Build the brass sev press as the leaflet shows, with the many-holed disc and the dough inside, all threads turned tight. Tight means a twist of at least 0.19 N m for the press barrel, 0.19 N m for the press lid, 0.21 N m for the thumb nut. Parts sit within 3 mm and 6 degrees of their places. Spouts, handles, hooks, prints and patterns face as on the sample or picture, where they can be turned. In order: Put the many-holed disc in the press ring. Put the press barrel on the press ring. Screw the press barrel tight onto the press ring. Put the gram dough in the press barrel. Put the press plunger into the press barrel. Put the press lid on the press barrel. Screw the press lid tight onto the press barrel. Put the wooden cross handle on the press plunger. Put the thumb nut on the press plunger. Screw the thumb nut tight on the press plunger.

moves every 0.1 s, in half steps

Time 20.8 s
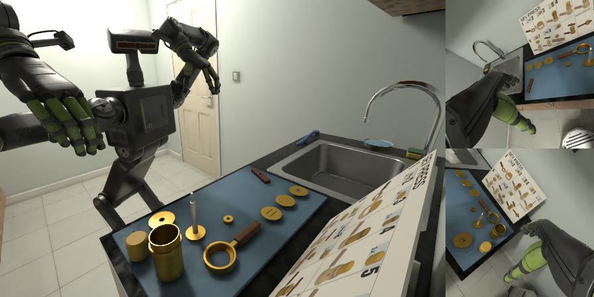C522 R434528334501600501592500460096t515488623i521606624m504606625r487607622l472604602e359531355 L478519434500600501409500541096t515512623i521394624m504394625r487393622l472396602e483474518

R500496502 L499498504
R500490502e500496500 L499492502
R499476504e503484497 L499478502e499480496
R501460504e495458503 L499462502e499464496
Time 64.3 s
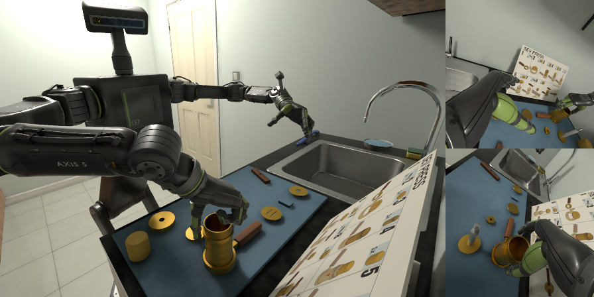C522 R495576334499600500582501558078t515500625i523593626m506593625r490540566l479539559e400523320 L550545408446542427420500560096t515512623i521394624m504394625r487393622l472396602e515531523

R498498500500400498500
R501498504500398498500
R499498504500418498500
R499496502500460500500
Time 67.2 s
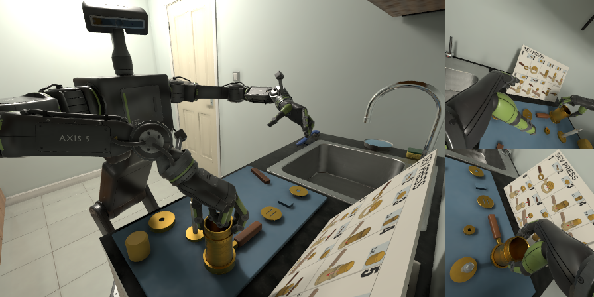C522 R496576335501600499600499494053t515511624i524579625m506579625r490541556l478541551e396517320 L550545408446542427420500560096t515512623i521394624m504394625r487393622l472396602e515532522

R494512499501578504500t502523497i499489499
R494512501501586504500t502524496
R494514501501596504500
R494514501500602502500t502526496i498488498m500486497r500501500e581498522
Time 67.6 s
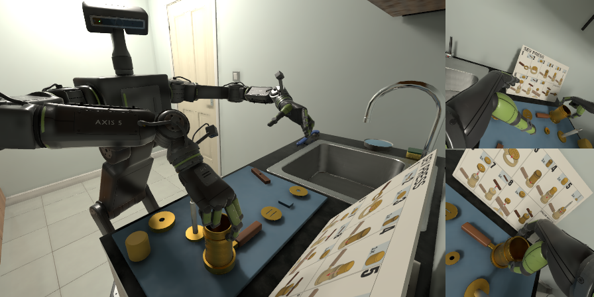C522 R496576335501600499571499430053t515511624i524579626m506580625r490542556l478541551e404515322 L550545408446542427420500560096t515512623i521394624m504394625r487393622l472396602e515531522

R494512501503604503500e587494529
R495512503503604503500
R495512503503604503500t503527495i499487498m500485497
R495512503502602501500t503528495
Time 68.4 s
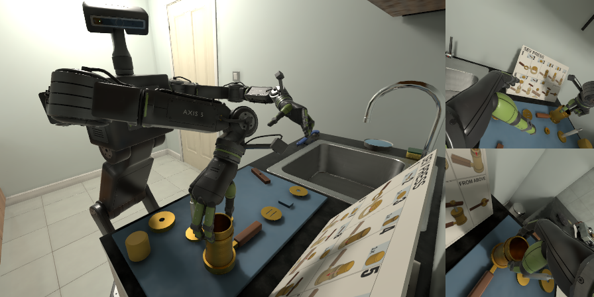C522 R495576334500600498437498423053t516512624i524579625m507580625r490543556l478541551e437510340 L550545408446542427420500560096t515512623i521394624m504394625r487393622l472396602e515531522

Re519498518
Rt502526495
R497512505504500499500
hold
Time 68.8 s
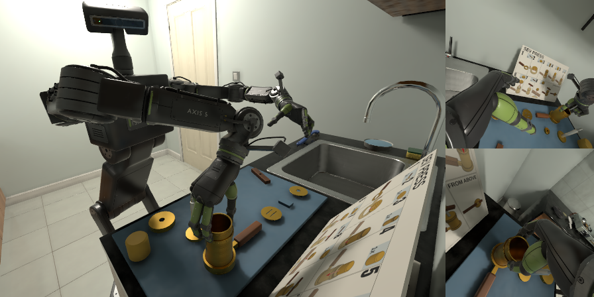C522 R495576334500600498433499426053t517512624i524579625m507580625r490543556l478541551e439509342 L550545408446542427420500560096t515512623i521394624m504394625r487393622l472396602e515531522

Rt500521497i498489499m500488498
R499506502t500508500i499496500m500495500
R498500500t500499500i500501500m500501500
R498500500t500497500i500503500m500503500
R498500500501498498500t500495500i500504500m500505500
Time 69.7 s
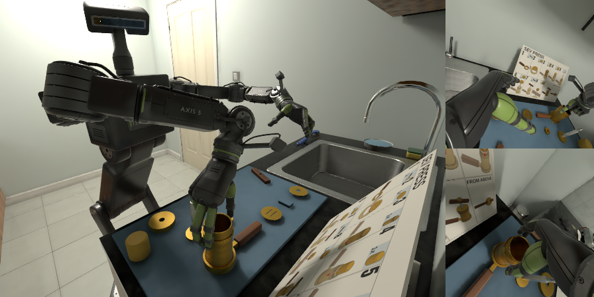C522 R496576334500600500454500411082t516499624i524596626m506596625r490543560l479539555e435507339 L550545408446542427420500560096t515512623i521394624m504394625r487393622l472396602e515531523

R496498499500402500500t499501500i500498500r500497504l500500502e440476463
R496498499500400498500r500498503
R498498500501400498500m500499500r500500502l501500502
R498500500502400500500r500500502e421496461
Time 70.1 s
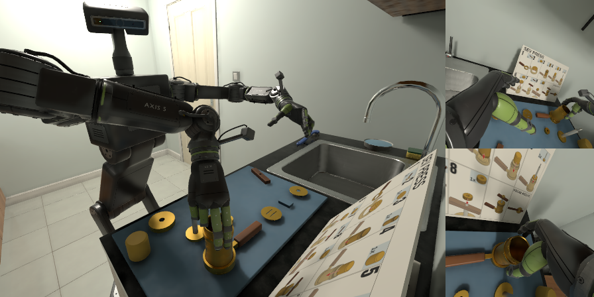C522 R495576334500600500527500404079t515500624i524594626m506594625r490540564l478539557e420504330 L550545408446542427420500560096t515512623i521394624m504394625r487393622l472396602e515531523

R498500499500400500500l500500502
R498498499500402500500l500500502
R496500499501406498500e433514477
R498500499501412498500
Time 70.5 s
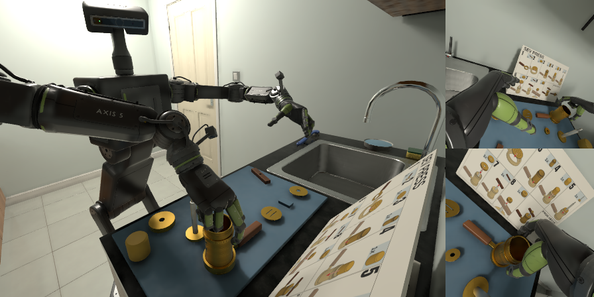C522 R495577334499600500584500446079t515500624i524594626m506594625r490540566l478539559e404505323 L550545408446542427420500560096t515512623i521394624m504394625r487393622l472396602e515531522

R498498499502420500500
R498498499500430500500
R500498500500436498500
R500498500500436498500e496538493
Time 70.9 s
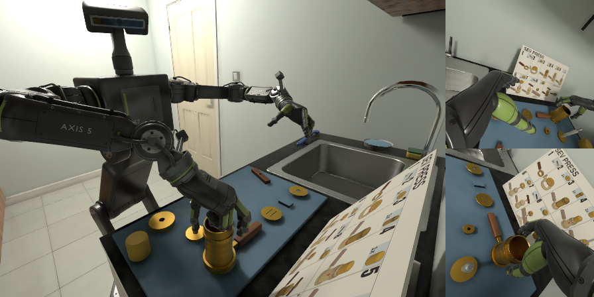C522 R495577334499600500600500497079t515500624i524594626m506594625r490540566l478539559e398508321 L550545408446542427420500560096t515512623i521394624m504394625r487393622l472396602e515531522

R498498499500434498500e502560491
R496500499500430500500e509574494
R496498499500442500500e516562498
R497498503500468500500
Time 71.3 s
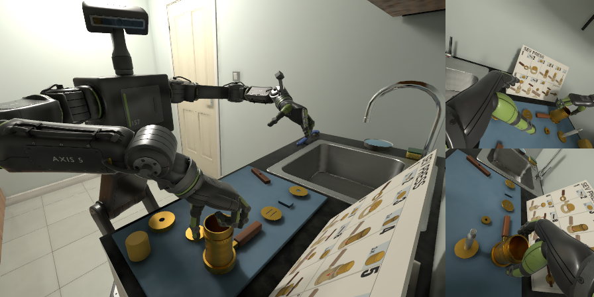C522 R495577334500600500590500543079t515500624i524594626m506594625r490540566l478539559e399521320 L550545408446542427420500560096t515512623i521394624m504394625r487393622l472396602e515531522

hold
hold
hold
hold
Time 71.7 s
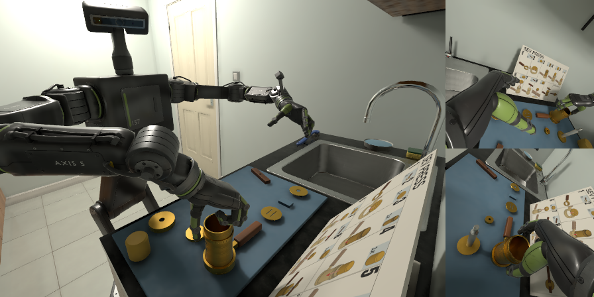C522 R495576334500600500589500547079t515500624i524594626m506594625r490540566l478539559e399522320 L550545408446542427420500560096t515512623i521394624m504394625r487393622l472396602e515531523

R498500499
hold
hold
R496498501
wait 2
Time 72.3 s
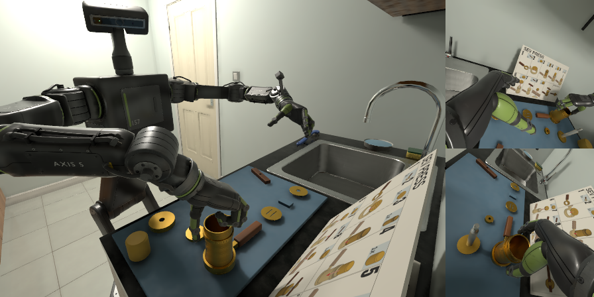C522 R495577334500600500589500546079t515500624i524594626m506594625r490540566l478539559e399522320 L550545408446542427420500560096t515512623i521394624m504394625r487393622l472396602e515531522

R499498502t500504500i500496500m500495500
R501498504t500512500i500489500m500488500
Ri500489500m500488500
R499498502t500511500i500489500m500488500
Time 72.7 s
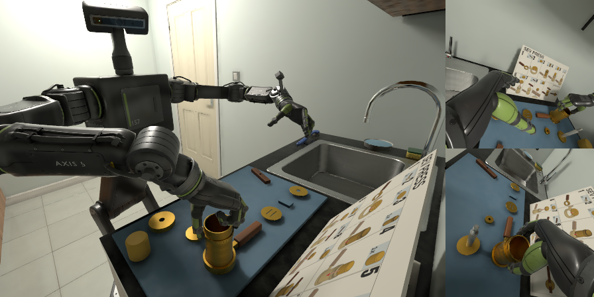C522 R495577334500600500589500546061t515508625i524585626m506584625r490540566l478539559e399522320 L550545408446542427420500560096t515512623i521394624m504394625r487393622l472396602e515531522

Rt500499500i500501500m500499500
Rt501513500i499495500m500494499r500500499l500500499
Rt502527496i498489499m500488497r500500497l501500497
Rt503537493i498483498m499483496
R497502503r500500497
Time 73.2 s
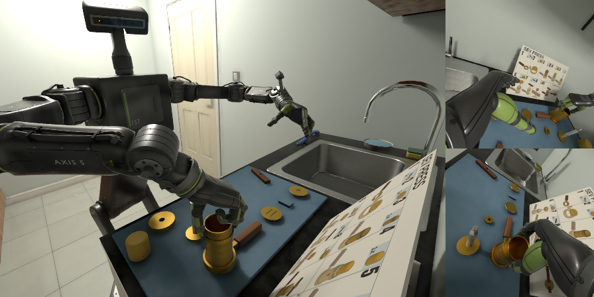C522 R495576334500600500589500546053t514513624i523581625m506581625r490540563l479539557e399522320 L550545408446542427420500560096t515512623i521394624m504394625r487393622l472396602e515531523

R497510503500504500500i499482497m500482496r500500497l501501498
R499510502500518500500t504534492i499481497m500481496l501501498
R498510500500534502500t505535491m500480495r500500497l500500498
R496510501500552502500t505537490i498481497r500500497l500500498
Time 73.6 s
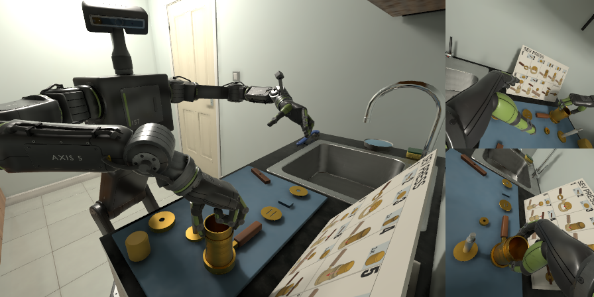C522 R496576334501600500594499535052t514513625i524580625m506580625r490540561l479540555e397521320 L550545408446542427420500560096t515512623i521394624m504394625r487393622l472396602e515531522

R496512501500566502500
R497512503500572502500t505538490r500501497l500501498
R497512503500574502500
R497512503500578502500t505536491i499482497
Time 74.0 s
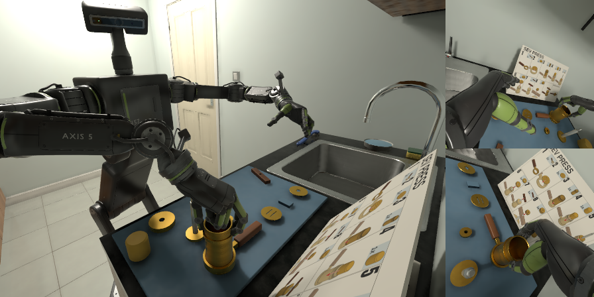C522 R495576334501600500597499478052t514513624i524580625m506580625r490541557l479541552e396517320 L550545408446542427420500560096t515512623i521394624m504394625r487393622l472396602e515531522

R497512503500584502500t505535492i499483498m500482496r500501499l500501499
R497514503501592504500t505533492i499484498
R499514502500598502500t505532493m499483496r499501499e576502519
R499516502500602502500t505531493i498485498r499501499e584498525
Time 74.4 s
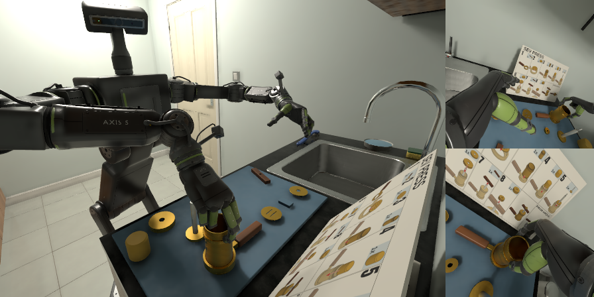C522 R495576334501600499562499421052t514512624i524580625m506580625r490542556l478541551e407516322 L550545408446542427420500560096t515512623i521394624m504394625r487393622l472396602e515531522

R497516503502602501500m499484497e590506532
R497518503503602503500r500501499e591512538
R496518501503602503500e586518541
R495518503503602503500t510531494e578512545
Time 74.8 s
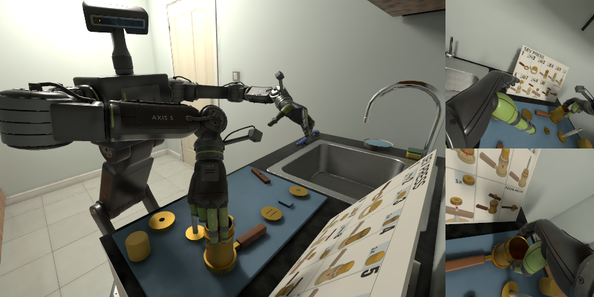C522 R496576334501600499493499400052t511512624i524579625m507580625r490542556l478541551e424516330 L550545408446542427420500560096t515512623i521394624m504394625r487393622l472396602e515531522

R493518504503576503500e558502538
R493518504502536501500t505530494r500501500e529500520
hold
R492518502504504501500
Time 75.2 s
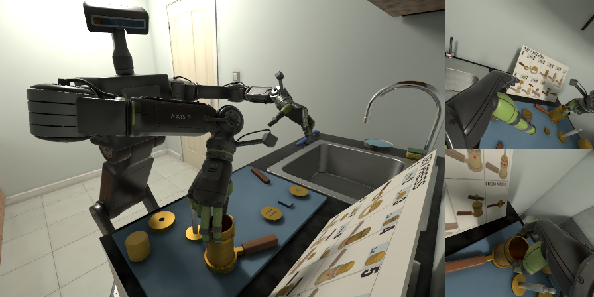C522 R496576334501600498469498405052t510512624i524579625m507580625r490543556l478541551e431515334 L550545408446542427420500560096t515512623i521394624m504394625r487393622l472396602e515531522

hold
Rt506529495i498487498m499485497
Rt503514499i499494499m500493499
R492516502t500499500i500501500m500500501
Rt500498500i500502500m500502500
Rt500496499i500504500m500505500
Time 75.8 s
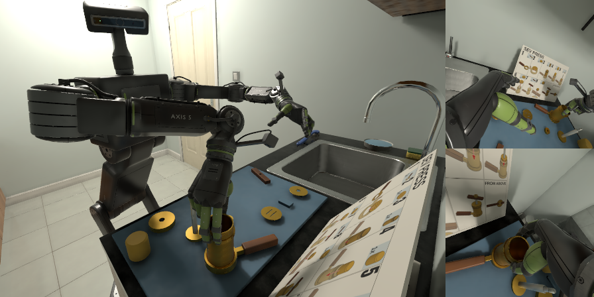C522 R496576334501600498468499405056t510510624i525581625m507581625r490543556l478541551e431515334 L550545408446542427420500560096t515512623i521394624m504394625r487393622l472396602e515531522

Rt502489500i499511500m499512501r500498502l500499501
Rt505487500i499515500m499517500r500497504l501497503
Rt505489500i499512499m499511500r500498507l501498505
Rt503497500i500504500m500503500l500499503
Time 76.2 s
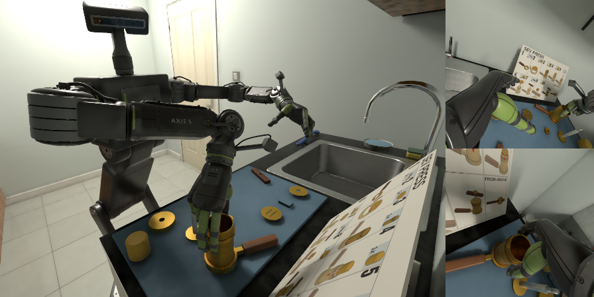C522 R496579335500600500468500405084t514497624i524596625m506597625r490540560l479539554e431516334 L550545408446542427420500560096t515512623i521394624m504394625r487393622l472396602e515531522

Rt501502500m500497500r500500503l500500502
Ri500498500r500500502l501499502
Rr500500502l501500502
Rr500500502
Rr500500502l500500502
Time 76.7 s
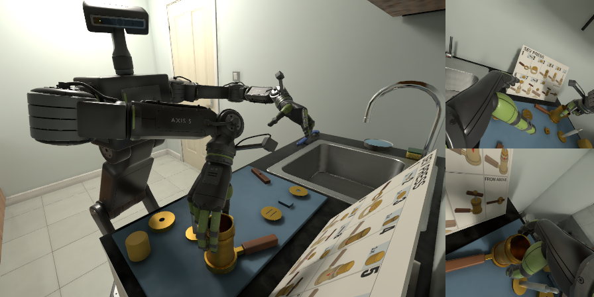C522 R496578335500600500468500405080t514499624i524594625m506594625r490541565l479539558e431516334 L550545408446542427420500560096t515512623i521394624m504394625r487393622l472396602e515531523

hold
R496482501e505484505
R496458501l500501501e502456508
R488428501e490424509
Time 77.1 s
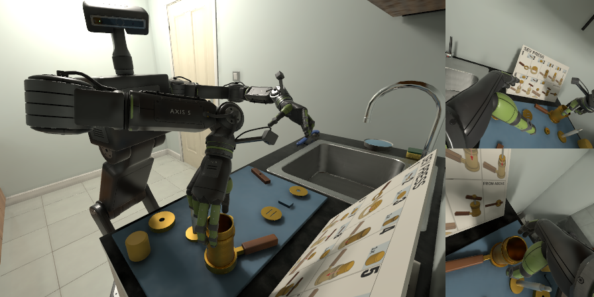C522 R495575335500600500468500405080t514499624i524594625m506594625r490540566l479538559e431512335 L550545408446542427420500560096t515512623i521394624m504394625r487393622l472396602e515531523

R474408504500498500500e477412507
R444422507500498500500e456418498
R412458510500498500500e434444481
R392496513502498500500e423474469
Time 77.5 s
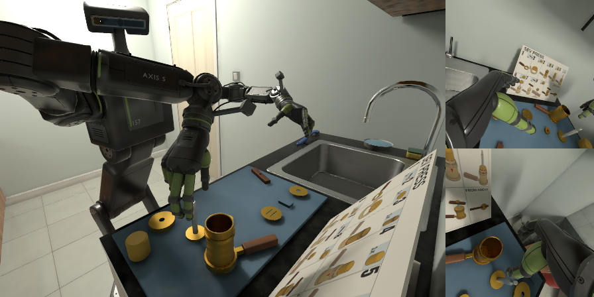C522 R482560337501600499469499405080t514499624i524594625m506594625r490540566l478539560e421495333 L550545408446542427420500560096t515512623i521394624m504394625r487393622l472396602e515531523

R386518512502498501500
R388528512500498502500
R390532513500498502500
R398546514500498500500
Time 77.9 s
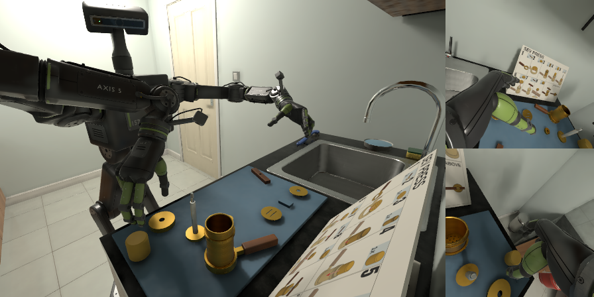C522 R458566339501600500471500404080t514499624i524594625m506594625r490540566l478539560e404496326 L550545408446542427420500560096t515512623i521394624m504394625r487393622l472396602e515531522

R414564510500498500500e452532478
R442572507500498502500e477540483
R472564504
R492544502
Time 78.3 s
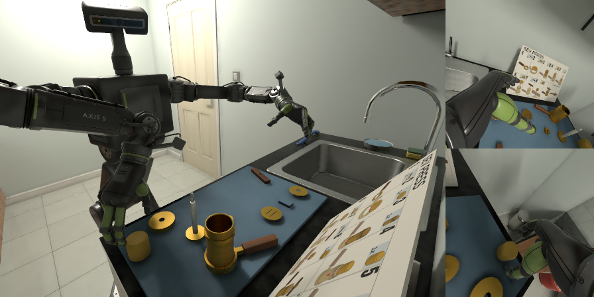C522 R448579340500600500472500404080t514499624i524594625m506594625r490540566l478539560e398504322 L550545408446542427420500560096t515512623i521394624m504394625r487393622l472396602e515531522

R498518500
hold
hold
hold
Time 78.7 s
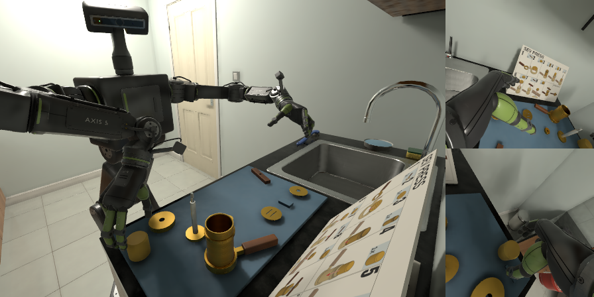C522 R448582340500600500472500404080t514499624i524594625m506594625r490540566l478539560e399506322 L550545408446542427420500560096t515512623i521394624m504394625r487393622l472396602e515531522

Rt501503500i500497500m500499500
R498510499t501507500i500493500m500495500
R497522497
R495526495m500495500
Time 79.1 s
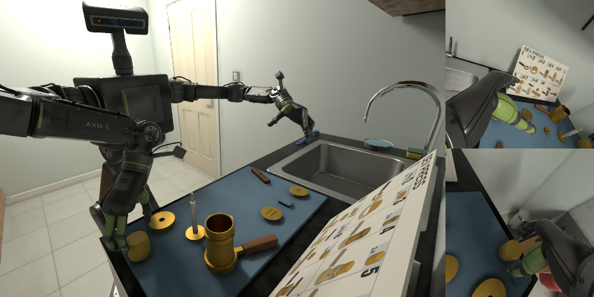C522 R448585340500600500472500404069t515505624i524588625m506590625r490540566l478539560e399507322 L550545408446542427420500560096t515512623i521394624m504394625r487393622l472396602e515531522

R495524495t500505500i500497500m500498500
R495520495t500501500i500499500m500498500
R497514497
R498506500
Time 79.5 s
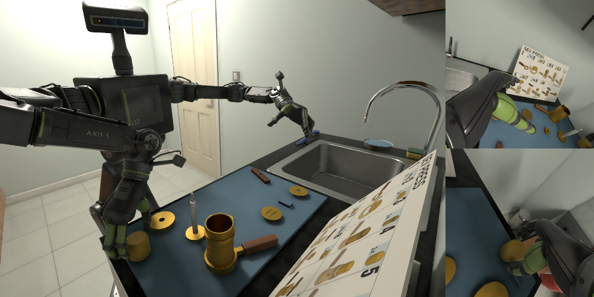C522 R447589339500600500472500404065t515507624i524587625m506588625r490540566l478539560e399509321 L550545408446542427420500560096t515512623i521394624m504394625r487393622l472396602e515531522

hold
R498498500
hold
Rt500507500i500493500m500494500
R498500500t500513500i500487500m500488500
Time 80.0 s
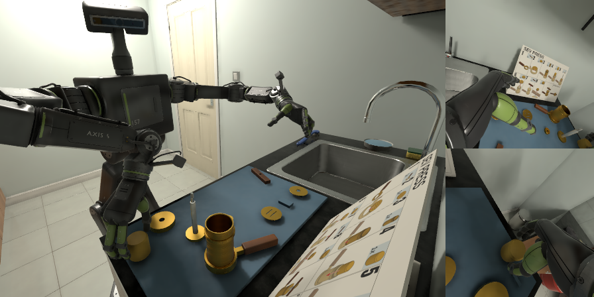C522 R447589339500600500472500404060t515509624i524583625m506585625r490540566l478539560e399510321 L550545408446542427420500560096t515512623i521394624m504394625r487393622l472396602e515531522

Rt500513500i500487500m500488500
Rt500510500i500495500m500489500
Rt500496500i500501500m500495500
Rt500499500i499499500m500500499
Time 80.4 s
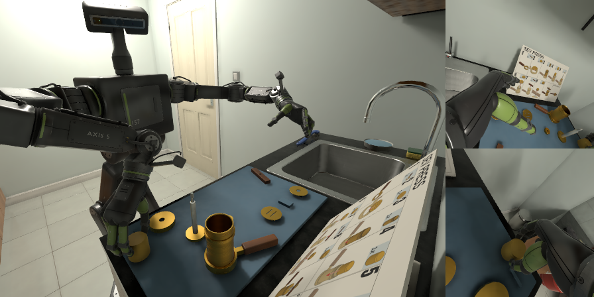C522 R447589339500600500472500404045t515515624i524577625m506575626r490540566l478539560e399510321 L550545408446542427420500560096t515512623i521394624m504394625r487393622l472396602e515531522

Rt500504500i499496500m500499499r500500498l500500498
Rm500499499r500500497
Rt500506500m500498500l501500497
Ri500496500m500497500r500500497
Rm500496500r500500497l501501498
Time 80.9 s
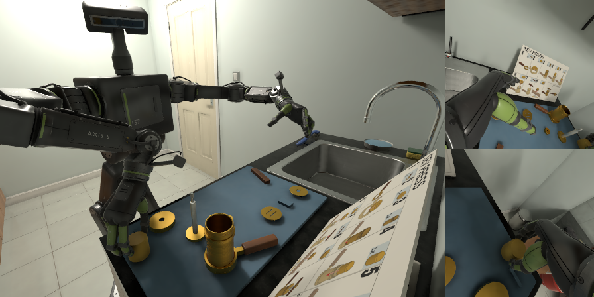C522 R447589339500600500472500404043t515517625i523575626m506574625r490540563l479539557e399510321 L550545408446542427420500560096t515512623i521394624m504394625r487393622l472396602e515531522

Rt500506499i500495499l500500498
Rr500501498l500500498
R498494500
R499488502
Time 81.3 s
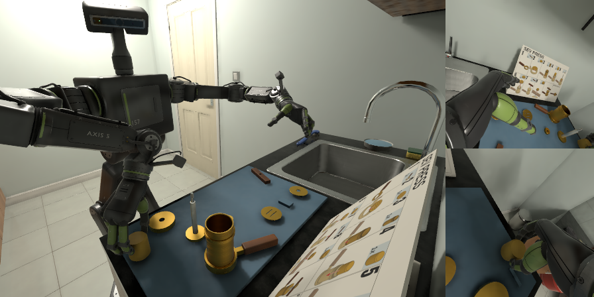C522 R447589339500600500472500404041t515517624i524573625m506573625r490541560l479540554e399510321 L550545408446542427420500560096t515512623i521394624m504394625r487393622l472396602e515531522

R499472502t501506500i500497500r500501499l500501499
R500454502500496500500
R510426500500482500500e476462504
R522408499500466500500e471456507
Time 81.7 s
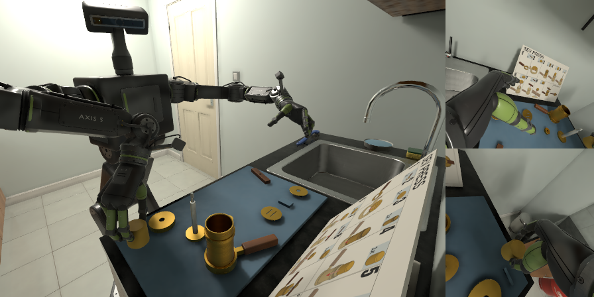C522 R449577339500600500481500402040t515518625i524573626m506573625r490542559l478541554e396505322 L550545408446542427420500560096t515512623i521394624m504394625r487393622l472396602e515531522

R547412497500456498500e479458509
R568428494500454500500e502468510
R588444490500452500500e521474511
R598458489500452500500e529482510
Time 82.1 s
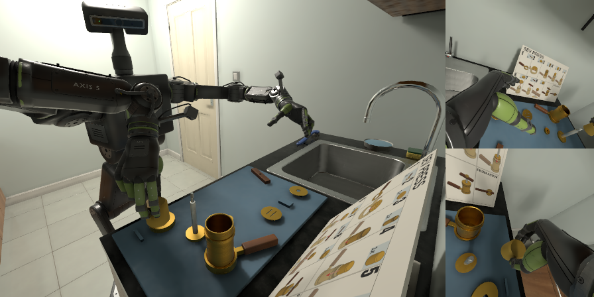C522 R465563337500600500515500401040t515518625i524573626m506573625r490542559l478541554e395497324 L550545408446542427420500560096t515512623i521394624m504394625r487393622l472396602e515531522

R601466491500452498500t501507499i499495499m500496499e535488510
R599468491500452498500e537492510
R599474491500452498500e539498509
R594482490500454498500e541506509
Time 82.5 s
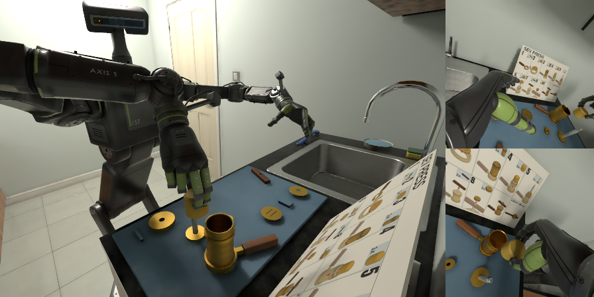C522 R487557336499600500549500413038t516519625i523572625m506572625r490542559l478541554e403495326 L550545408446542427420500560096t515512623i521394624m504394625r487393622l472396602e515531522

R570504492500462498500e532512505
R542522494500472498500
R516520498500486498500
R500508500
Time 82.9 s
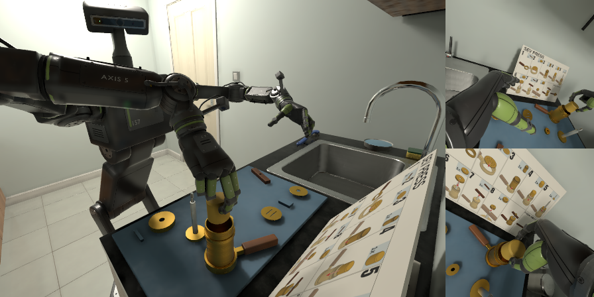C522 R496560335500600499563500422038t516519625i523572625m506571625r490542559l478541554e408498326 L550545408446542427420500560096t515512623i521394624m504394625r487393622l472396602e515531523

hold
hold
hold
hold
R501502498
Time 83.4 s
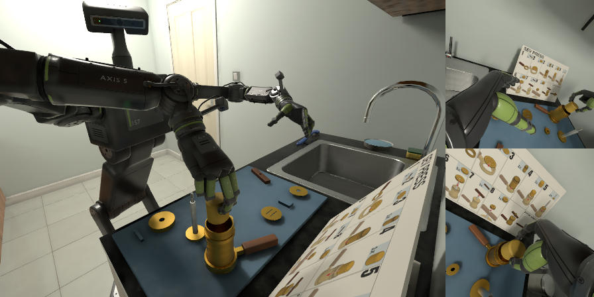C522 R495560335500600499563500422037t516519625i523572625m506571625r490542559l478541554e407498326 L550545408446542427420500560096t515512623i521394624m504394625r487393622l472396602e515531523

R503508495
R501510496
R500514498t499506499
R498524500
